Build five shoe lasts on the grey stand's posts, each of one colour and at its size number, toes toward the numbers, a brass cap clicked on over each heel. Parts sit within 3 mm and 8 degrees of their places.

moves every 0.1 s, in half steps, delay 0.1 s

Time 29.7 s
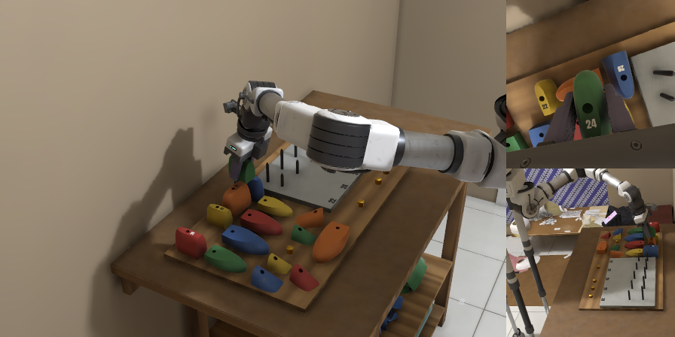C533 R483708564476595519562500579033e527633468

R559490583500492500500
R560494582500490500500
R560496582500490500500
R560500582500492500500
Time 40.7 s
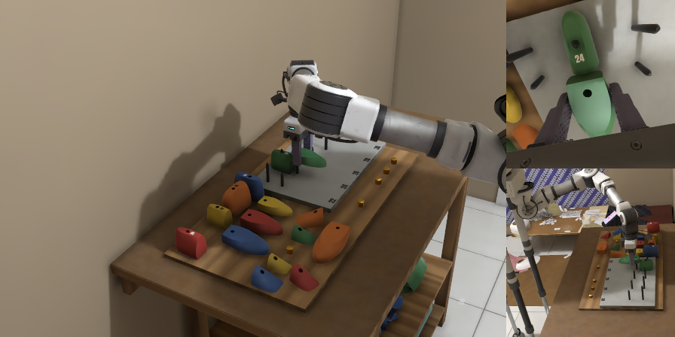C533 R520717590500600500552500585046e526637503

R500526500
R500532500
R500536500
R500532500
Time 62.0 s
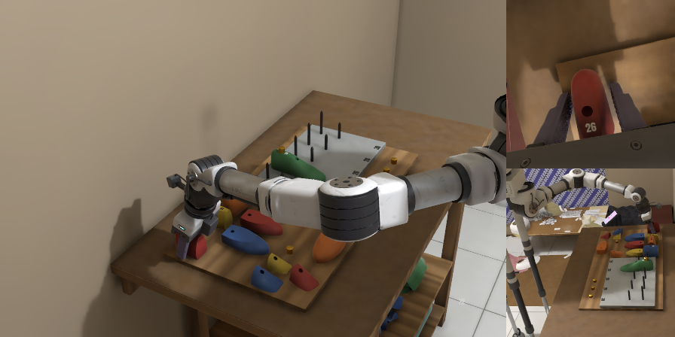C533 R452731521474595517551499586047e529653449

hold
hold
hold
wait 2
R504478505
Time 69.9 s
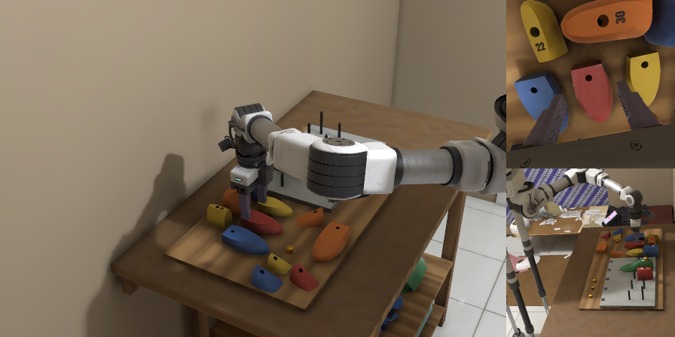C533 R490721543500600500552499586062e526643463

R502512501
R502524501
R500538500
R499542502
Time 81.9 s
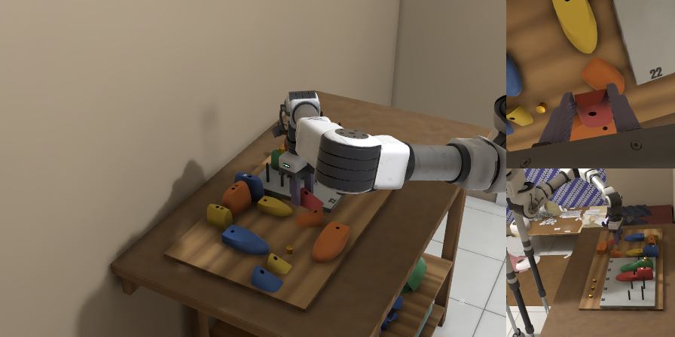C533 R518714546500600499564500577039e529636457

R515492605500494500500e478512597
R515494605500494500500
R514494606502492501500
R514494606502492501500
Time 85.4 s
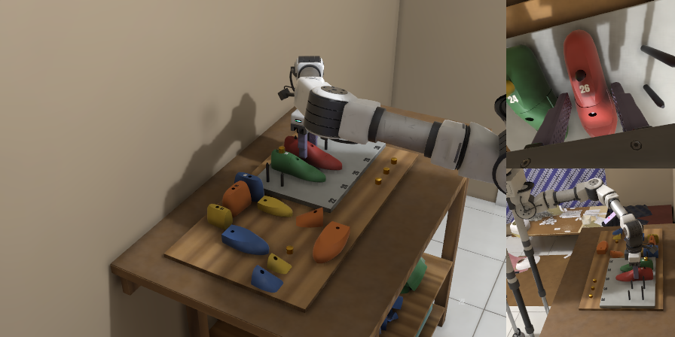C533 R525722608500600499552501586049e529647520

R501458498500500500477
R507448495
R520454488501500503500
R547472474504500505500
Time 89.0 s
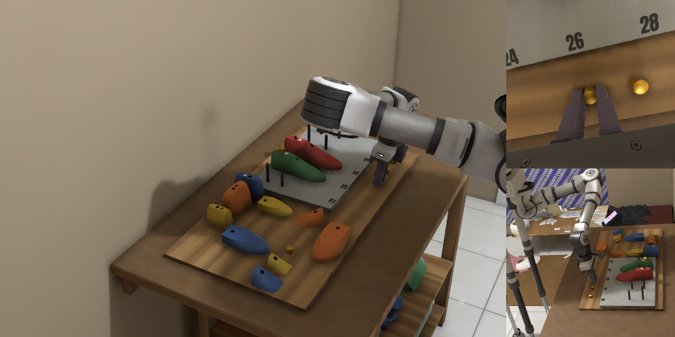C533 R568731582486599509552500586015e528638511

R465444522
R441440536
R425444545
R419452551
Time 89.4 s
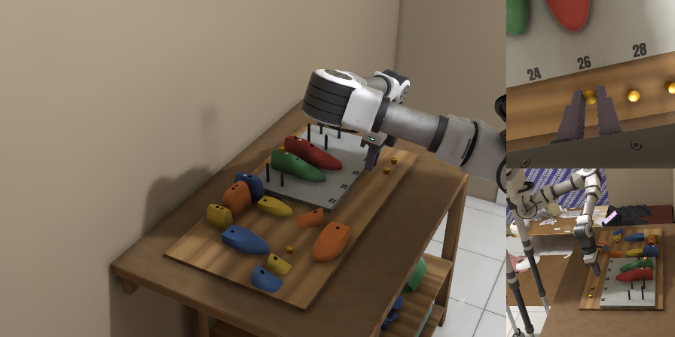C533 R561720587486599508552500586015e528633507

R415462553
R412468554
R410474555
R410478555
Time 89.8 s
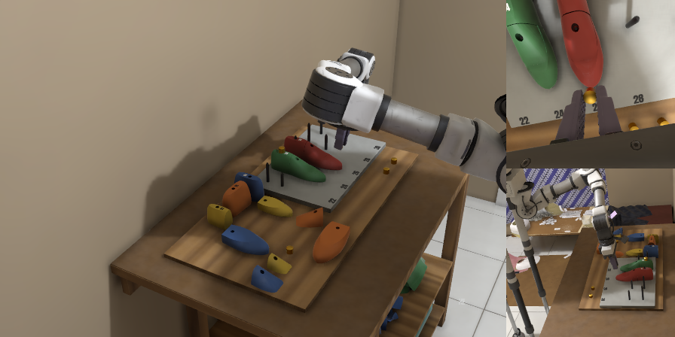C533 R542711598486599508552500586015e528632508

R410486555
R416494552
R435504539
R459512525
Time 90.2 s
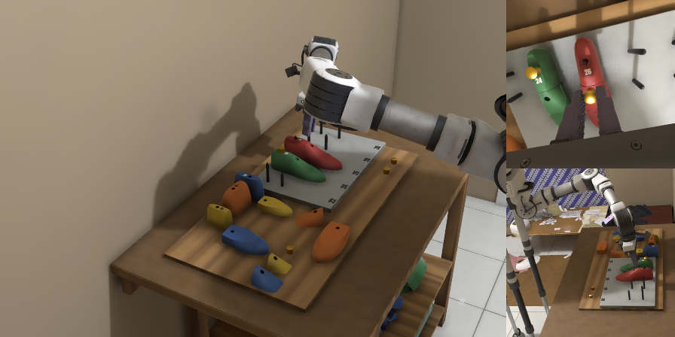C533 R523707609487599508552500586015e530636516

R480512512
hold
hold
hold
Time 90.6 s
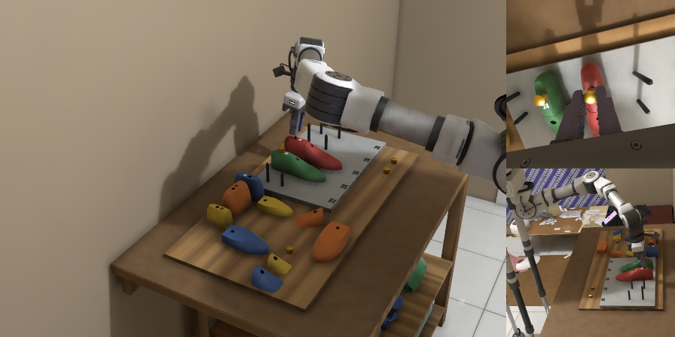C533 R517709612486599509552500586015e530639519

R502506501
R502510501
R502514501
R500518500
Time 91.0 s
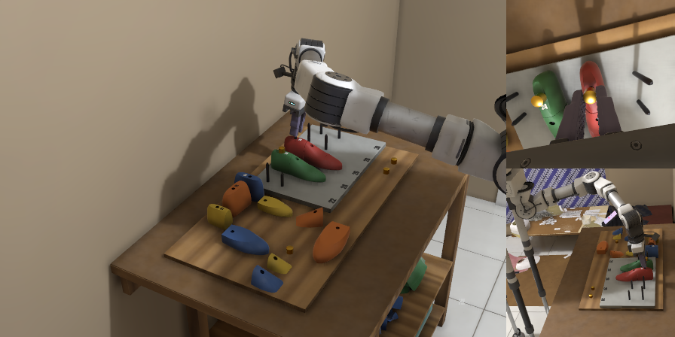C533 R517710613486599509552500586015e530639519

R500516500
R500514500
R500512500
R500514500
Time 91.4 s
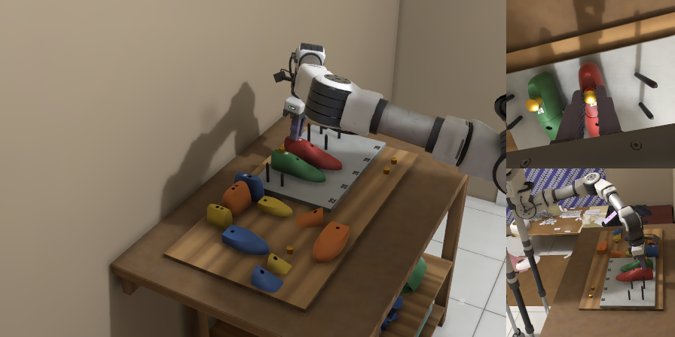C533 R517713613486599509552500586015e530641519

R500516500
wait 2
R500506500500500500500
R500498500
R500496500
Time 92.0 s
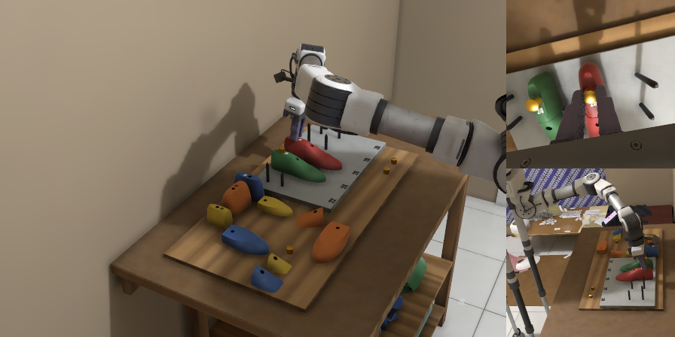C533 R517713613485598509552500586015e530641519

hold
hold
R500496500500500500515
R500496500500500500509
hold
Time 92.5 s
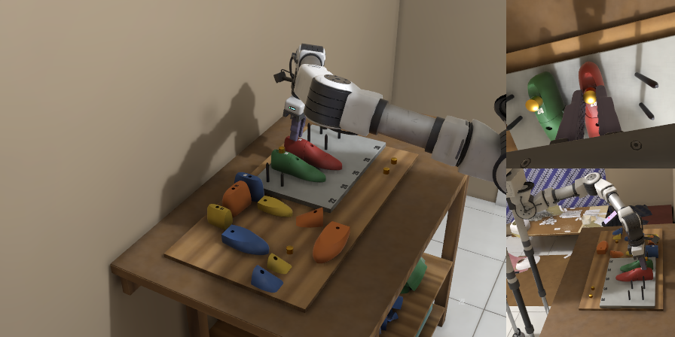C533 R517713613485599509552500586015e530641519

hold
hold
hold
hold
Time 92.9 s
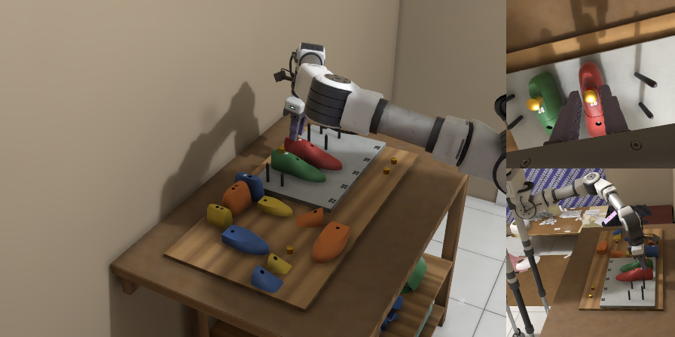C533 R517713613485599509552500586024e530640519

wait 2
R500482500
R496466495500496500528
R479468472501478503500
R460480448503458504500
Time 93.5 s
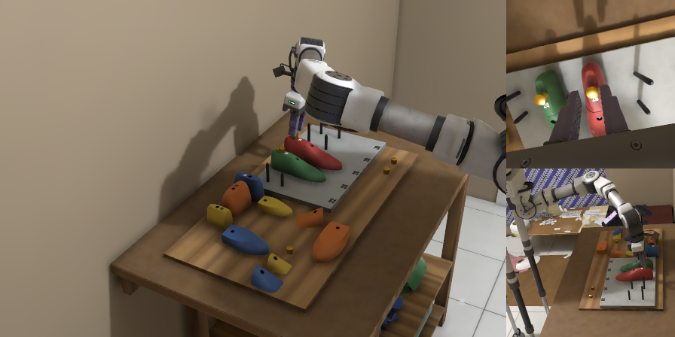C533 R517708612485598509549500587024e530639518

R446490433503446504500
R439498425500438504500
R437502419499434506500
R438504417499434506500
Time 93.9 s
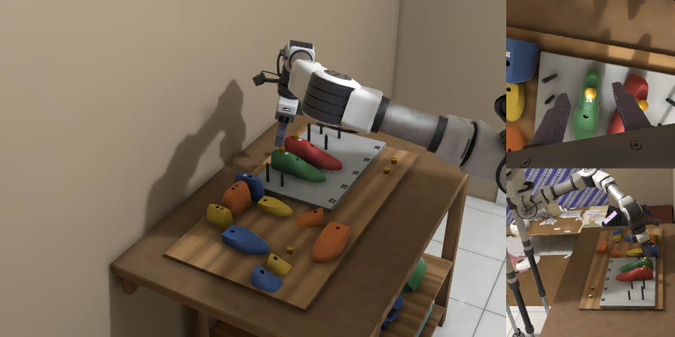C533 R505707596479598502509500600052e528634509

R438506417499434506500
R438510417499434506500
R438512417499434506500
R440512418497436505500
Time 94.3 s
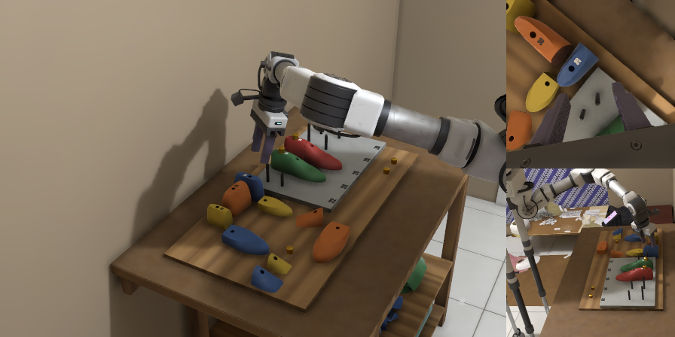C533 R492708578477597490460500591052e527631500

R441512421495436504500
R445516426495440504500
R457518442495454504500
R472516459496468503500
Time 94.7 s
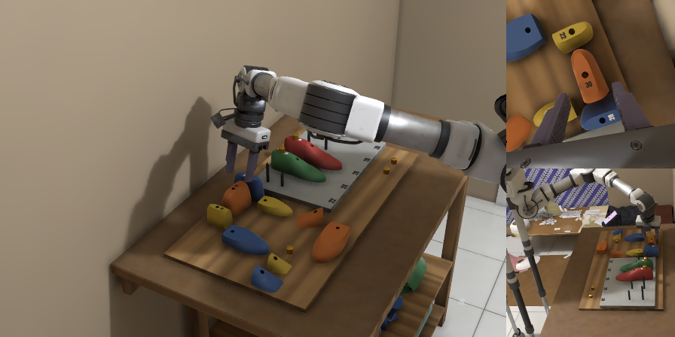C533 R480712561481596478423500564052e526633495

R488508480499484502500
R496502495
hold
hold
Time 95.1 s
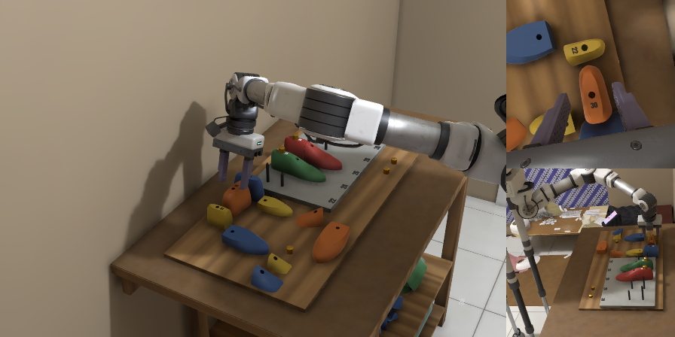C533 R477713558483595475417500555052e525634494

R500520500500500500500
R500542500
R499560502
R500566500
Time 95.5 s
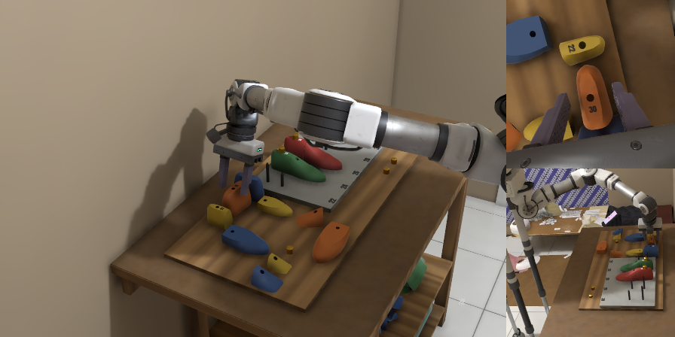C533 R477719558483595475417500555052e525636495

R500558500
R500544500
R501524503
hold
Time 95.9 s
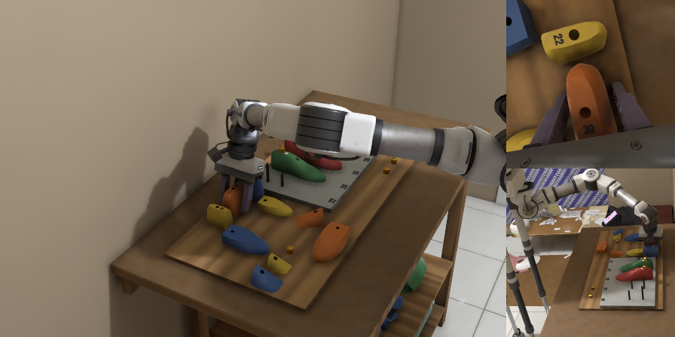C533 R477730558483595475417500555052e524643497

hold
R499498497500500500477
hold
R500500500
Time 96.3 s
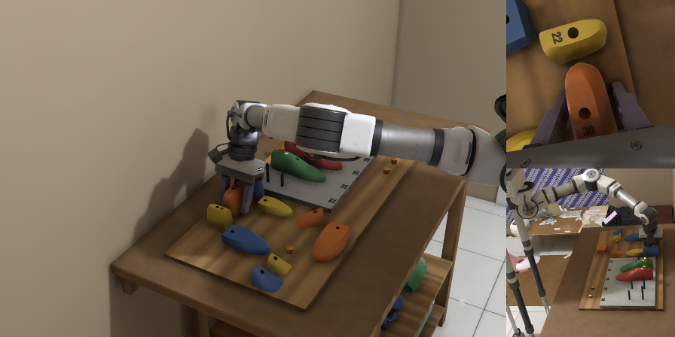C533 R477731558483595475417500555052e524643497

hold
hold
hold
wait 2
R500478500
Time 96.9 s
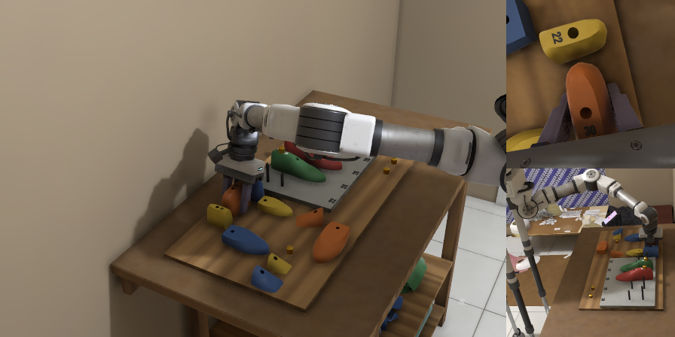C533 R477731558483595475417500555041e524643497

R500454500
R500430500
R503422504
R509430512500506500500
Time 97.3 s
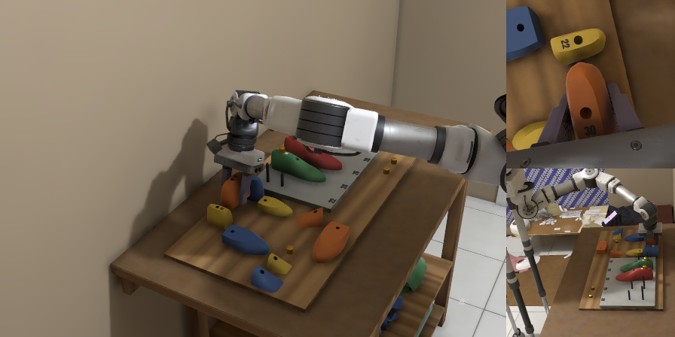C533 R477722558483595475417499555041e524639496

R518448526500514500500
R532464545498524499500
R545476564500534500500
R550484571499538502500
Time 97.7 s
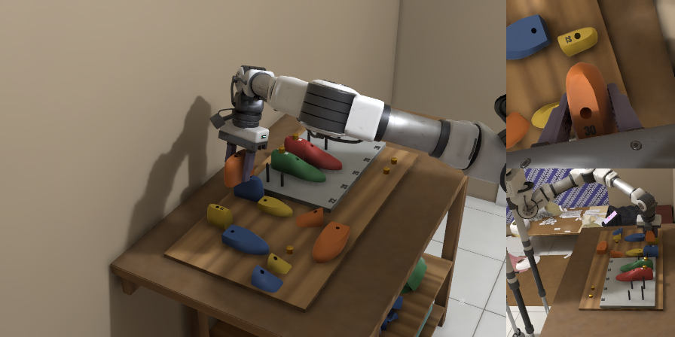C533 R481710563480595477423500564041e526632497

R550486571500536500500
R550488571500536500500
R551492569500536500500
R551494569500538500500
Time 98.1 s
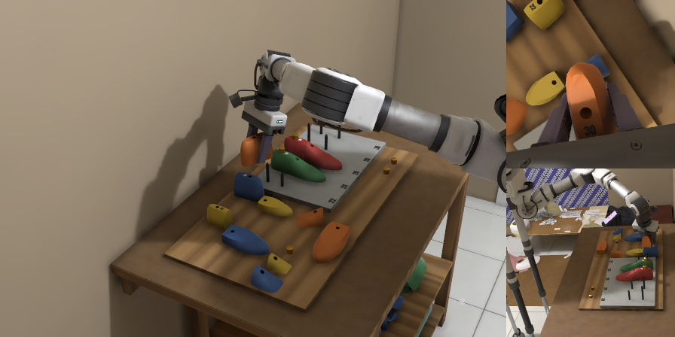C533 R491707579474595483444500583041e528630505

R551494569500538500500
R550494571501536498500
R551496572503536499500
R552498570502538501500
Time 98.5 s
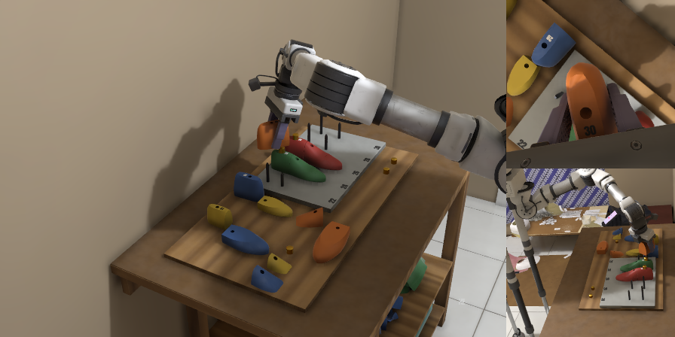C533 R502706595471595490469500595041e530631513

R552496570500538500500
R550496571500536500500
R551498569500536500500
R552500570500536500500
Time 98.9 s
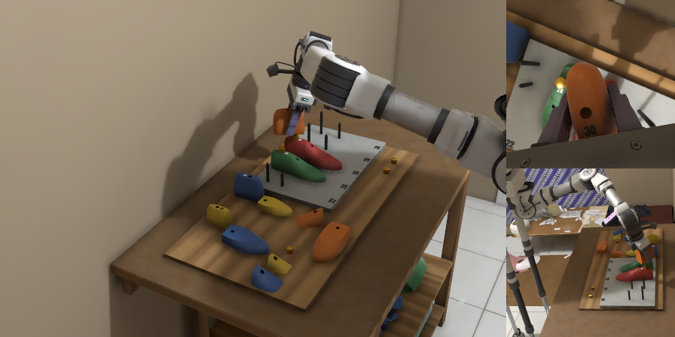C533 R513705610469595499496500600041e534632523

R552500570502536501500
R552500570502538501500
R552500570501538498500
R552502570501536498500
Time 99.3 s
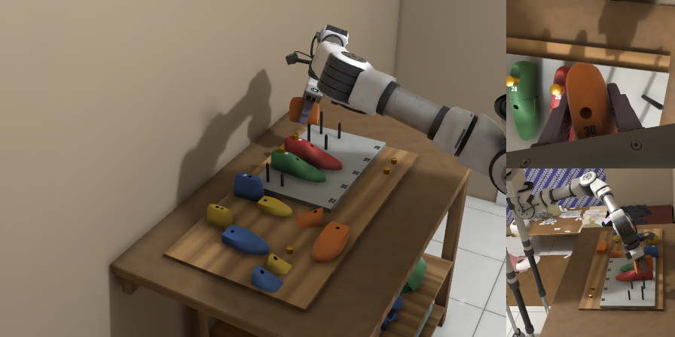C533 R524705626470595508524499597041e538635533

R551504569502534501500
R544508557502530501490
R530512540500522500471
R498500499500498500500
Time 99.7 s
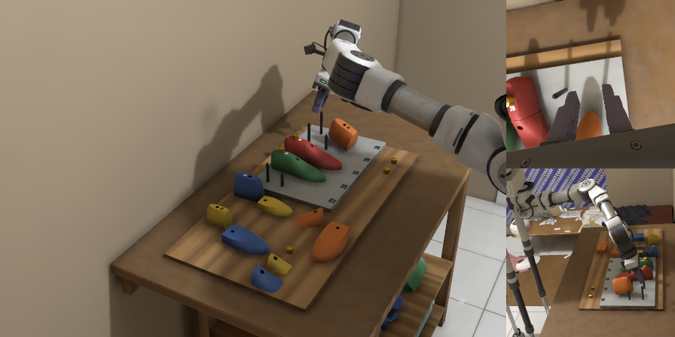C533 R535706640473595516548499588029e544639542

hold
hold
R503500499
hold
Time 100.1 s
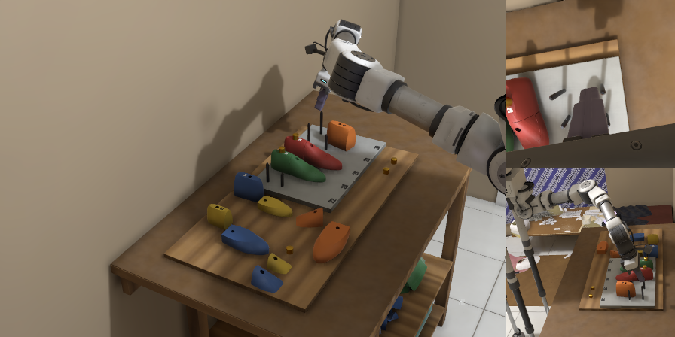C533 R535706640473595515547499588000e544639542

R500498500500500500540
R507492492500504500540
R518486480500510500540
R537494463500520500540
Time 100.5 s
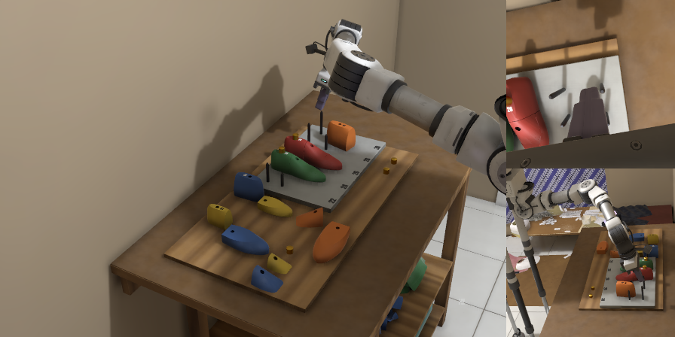C533 R535706640473595516548499587000e544638542

R554512445498528499537
R553524447498528499500
R538526461498520499500
R521518479499510497500
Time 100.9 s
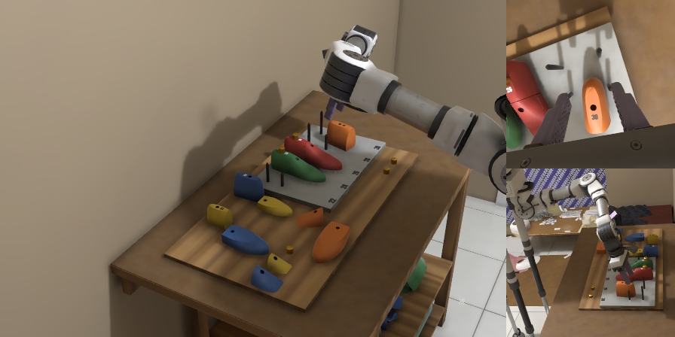C533 R545707630476595520563500578052e538635533

R507508492
R501502498500502500500
hold
hold
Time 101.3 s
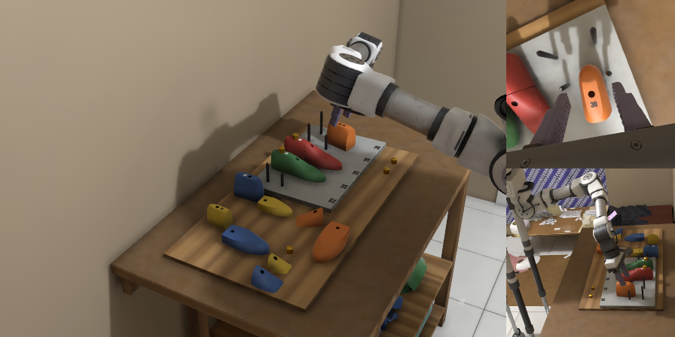C533 R548710627478595521567499574052e537635530

R499514502
R499534502
R500554500
R500566500
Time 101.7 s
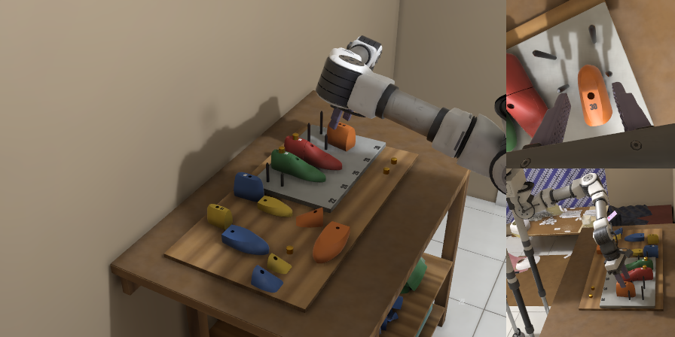C533 R548713627478595521567499574052e537637531

R500562500
R498550499
R498528499
R500512500
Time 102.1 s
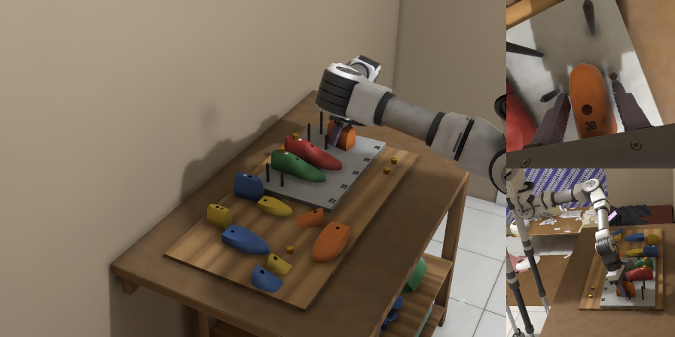C533 R548726627478595521567500574052e536643533

hold
R500500500500500500477
hold
hold
hold
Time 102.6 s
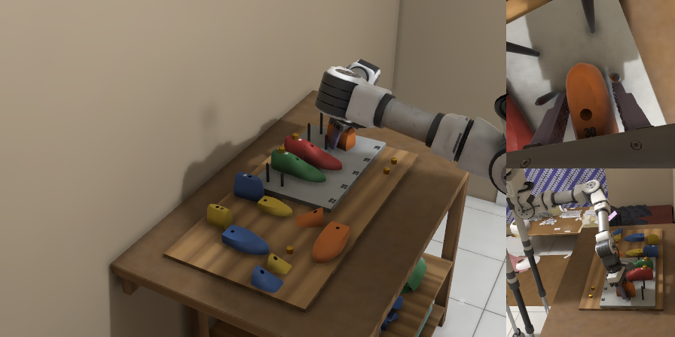C533 R548727627478595521567499574052e536644533

hold
hold
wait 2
R500480500
R500458500
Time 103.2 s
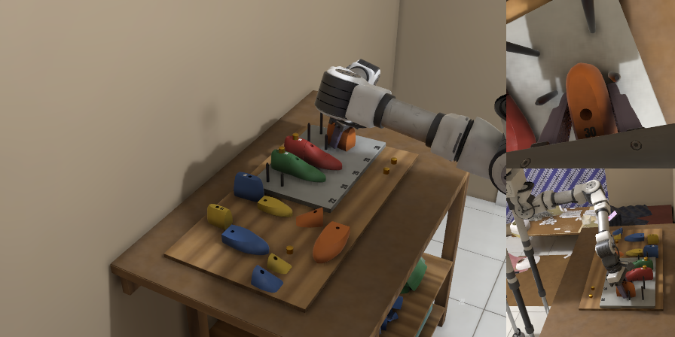C533 R548727627478595521567499574041e536644533

R500436500
R500424504
R487424520500494500500
R473432540500486500500
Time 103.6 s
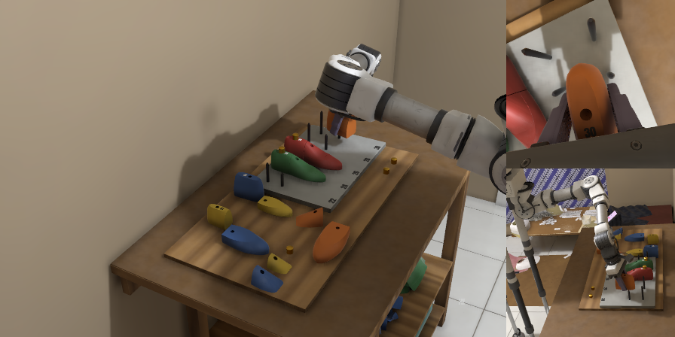C533 R547715628478595521567499574041e537638531

R461454558500480500500
R457476568500478500500
R465502554500482500500
R478518531502490501500
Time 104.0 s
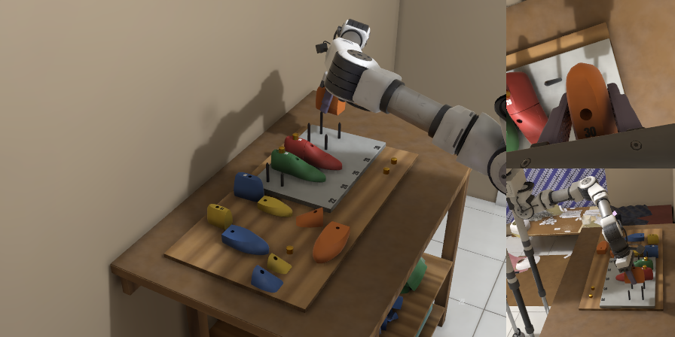C533 R540705639476595517557499582041e543637540

R488516514
hold
hold
hold
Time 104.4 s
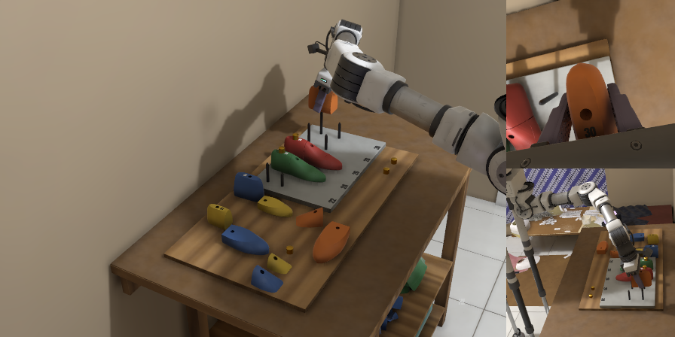C533 R536707643475595517553499585041e546641544

R500504500500498500500
R500510500
R503516499
R503520499
